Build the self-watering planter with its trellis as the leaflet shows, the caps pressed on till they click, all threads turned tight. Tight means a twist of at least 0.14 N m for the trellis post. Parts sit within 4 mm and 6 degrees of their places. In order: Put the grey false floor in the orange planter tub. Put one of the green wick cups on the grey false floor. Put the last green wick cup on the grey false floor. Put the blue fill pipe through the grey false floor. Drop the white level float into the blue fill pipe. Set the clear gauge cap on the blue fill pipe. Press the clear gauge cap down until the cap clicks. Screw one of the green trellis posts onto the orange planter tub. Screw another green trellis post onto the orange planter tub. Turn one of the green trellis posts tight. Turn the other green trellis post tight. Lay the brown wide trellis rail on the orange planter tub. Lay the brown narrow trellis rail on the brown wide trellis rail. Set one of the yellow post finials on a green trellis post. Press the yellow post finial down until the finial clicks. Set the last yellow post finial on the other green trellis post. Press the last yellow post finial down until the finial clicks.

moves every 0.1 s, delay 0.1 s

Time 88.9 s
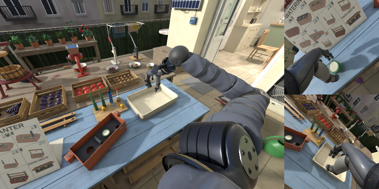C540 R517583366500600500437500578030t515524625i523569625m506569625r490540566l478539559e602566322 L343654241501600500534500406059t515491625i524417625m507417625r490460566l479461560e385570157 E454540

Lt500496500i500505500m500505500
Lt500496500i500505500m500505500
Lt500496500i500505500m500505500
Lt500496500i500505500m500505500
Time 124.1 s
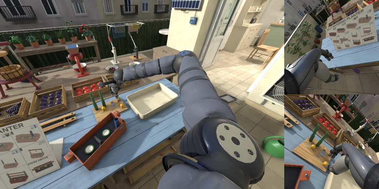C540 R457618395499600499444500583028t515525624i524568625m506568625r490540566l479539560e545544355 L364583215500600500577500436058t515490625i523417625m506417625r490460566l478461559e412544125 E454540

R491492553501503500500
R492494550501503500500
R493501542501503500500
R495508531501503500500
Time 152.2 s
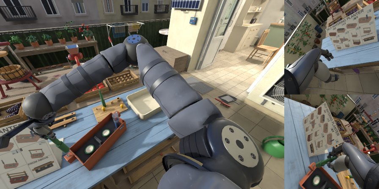C540 R409600309501600500406501534009t514534624i525558626m506557625r490543556l478542551e498527342 L364583215500600500577500436058t515490625i523417625m506417625r490460566l478461559e412544125 E454540

hold
hold
R503500495499500501500
R506502490498500502500t505518493i496487495
R505507492499500502500
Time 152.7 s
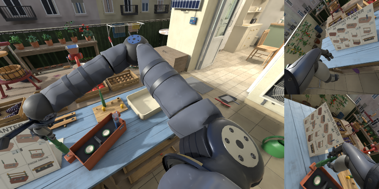C540 R410600308500600499406501534009t514534624i525558626m506557625r490543556l478542551e498528342 L364583215500600500577500436058t515490625i523417625m506417625r490460566l478461559e412544125 E454540

R502509497
R501507499
hold
Rt503519494m500495498
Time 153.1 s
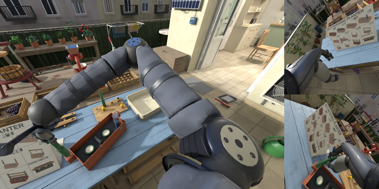C540 R411603306499600499406500534009t516533624i524558626m506556625r490543556l478542551e498530343 L364583215500600500577500436058t515490625i523417625m506417625r490460566l478461559e412544125 E454540

hold
R500499500
R498500500
R497501500
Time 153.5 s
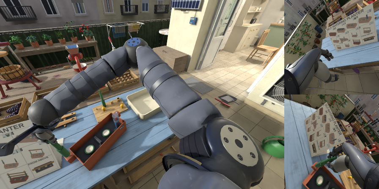C540 R410603306499600499406500534009t515533624i524558626m506557625r490543556l478542551e498530343 L364583215500600500577500436058t515490625i523417625m506417625r490460566l478461559e412544125 E454540

R498504500
R500507500e498501499
R500508500
R501510500
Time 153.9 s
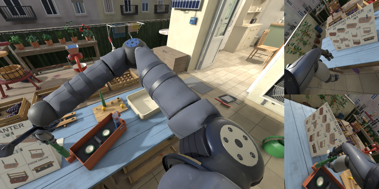C540 R410604306499600499406499534009t515533624i524558626m506556625r490543556l478542551e497530342 L364583215500600500577500436058t515490625i523417625m506417625r490460566l478461559e412544125 E454540

Rt502518494
hold
R501510502
hold
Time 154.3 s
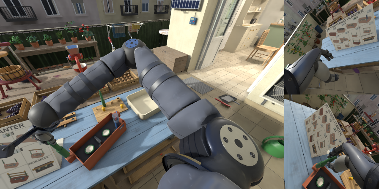C540 R409604306498600499406498534009t515533624i524558626m506556625r490543556l478542551e496530343 L364583215500600500577500436058t515490625i523417625m506417625r490460566l478461559e412544126 E454540

R502508502
R502500504
R501491507
R499484509
